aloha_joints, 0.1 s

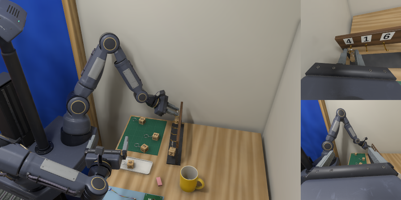R joints 12 28 15 92 54 92 64, 414 -51 1174, -33 94 -7, 94 33 1, 110. L joints 39 23 5 121 2 -32 136, 488 474 925, 76 37 -54, 24 -92 -31, 24. Torso joints 503. Camera 841 -616 1883, -33 72 -61, 91 41 -2
[0.681, 0.406, 0.081, 2.116, 0.031, -0.565, 2.379, 0.22, 0.217, 0.483, 0.268, 1.610, 0.949, 1.606, 1.117, 1.00, 0.503]

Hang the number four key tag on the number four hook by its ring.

[0.681, 0.407, 0.081, 2.115, 0.032, -0.566, 2.378, 0.36, 0.217, 0.483, 0.268, 1.610, 0.949, 1.606, 1.117, 1.00, 0.503]
